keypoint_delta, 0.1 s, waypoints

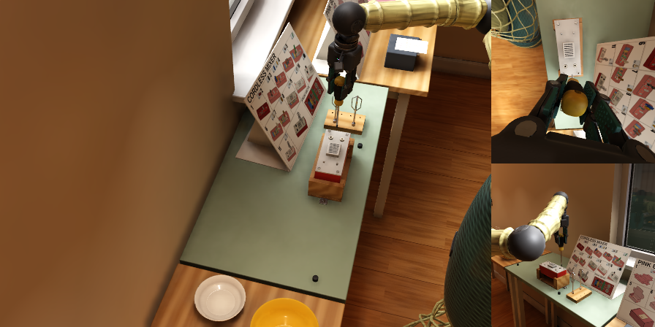R 235 1097 1282, -1 100 -1, -80 0 60, 31. Base. Camera 1393, -3 74 67, 100 4 0

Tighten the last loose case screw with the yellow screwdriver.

R495500503502501518502501474 B500500500
